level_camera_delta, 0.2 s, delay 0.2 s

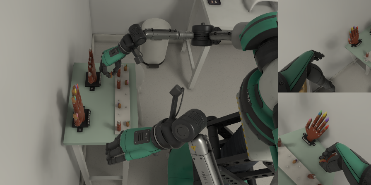R -59 859 699, -1 100 3, -96 -1 -26, 6, tips 15 37 125, 24 57 125, 6 60 126, -10 41 57, -22 41 51. L 31 648 265, 0 100 0, 100 0 -5, 96, tips 15 12 123, 21 -106 124, 4 -106 125, -13 -107 122, -28 -104 102. Base. Camera 1023, 6 82 57, 100 -7 0

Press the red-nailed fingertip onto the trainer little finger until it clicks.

R443459569500517501494t501516494i499494498m500490495r500501499l500500500 L500500500 B500500500
